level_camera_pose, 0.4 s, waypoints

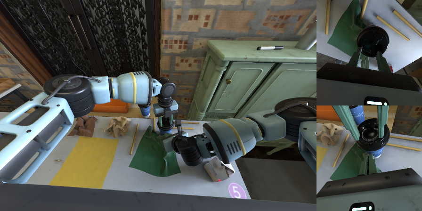R 49 507 282, -28 70 66, 92 -1 40, 2. L 40 463 333, 6 99 -16, 97 -2 24, 44. Base. Head 3 45. Camera 629, 0 71 71, 100 0 0
R512627321472570566592499540002 L510616333506599484597498524044 B500500500 E500500

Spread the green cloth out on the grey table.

R515626322465570562587499550000 L509619333504599483597500525044
